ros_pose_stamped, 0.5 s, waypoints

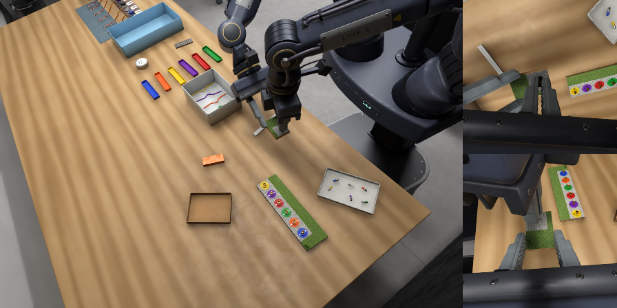R 509 58 109, -3 78 -62, 100 3 -1, 39. L 501 97 125, 0 -1 -100, 27 96 -1, 4. Camera 738 479 691, -14 -54 -83, -89 43 -13
right_pose: {position: {x: 0.5091, y: 0.0575, z: 0.1093}, orientation: {x: -0.627, y: -0.646, z: -0.300, w: 0.316}}
right_gripper: {position: 0.0387}
left_pose: {position: {x: 0.5014, y: 0.0965, z: 0.1250}, orientation: {x: 0.138, y: 0.990, z: -0.003, w: 0.001}}
left_gripper: {position: 0.0045}

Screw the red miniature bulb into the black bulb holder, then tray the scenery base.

right_pose: {position: {x: 0.5090, y: 0.0576, z: 0.1094}, orientation: {x: -0.627, y: -0.646, z: -0.300, w: 0.316}}
right_gripper: {position: 0.0292}
left_pose: {position: {x: 0.5014, y: 0.0966, z: 0.1245}, orientation: {x: 0.646, y: 0.764, z: -0.001, w: 0.002}}
left_gripper: {position: 0.0064}
